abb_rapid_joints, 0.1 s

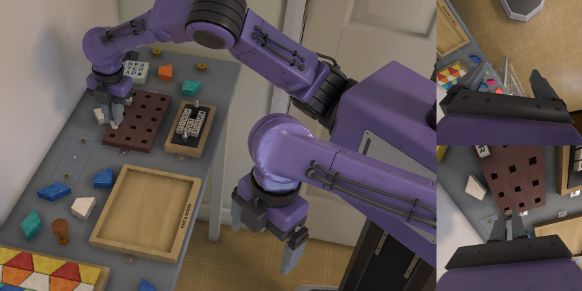R joints 138 18 -60 96 52 -62 -92, 318 -638 78, 0 0 -100, -46 89 0, 15. L joints 133 5 76 82 99 108 -143, 419 -68 279, 0 0 -100, 0 100 0, 94. Torso joints 727. Camera 821 213 973, -50 -49 -71, -73 68 5
T_ROB_R: MoveAbsJ [137.9,18.4,-60.3,96.0,52.4,-61.6,-92.4], vmax, fine, tool0;
T_ROB_R: g_MoveTo 15.5;
T_ROB_L: MoveAbsJ [132.5,4.9,76.4,81.6,98.5,108.1,-143.5], vmax, fine, tool0;
T_ROB_L: g_MoveTo 94.0;
Set_torso [726.7];

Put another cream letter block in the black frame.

T_ROB_R: MoveAbsJ [137.4,13.7,-65.1,103.1,59.0,-62.7,-71.1], vmax, fine, tool0;
T_ROB_R: g_MoveTo 0.5;
T_ROB_L: MoveAbsJ [132.5,4.9,76.4,81.6,98.5,108.0,-143.4], vmax, fine, tool0;
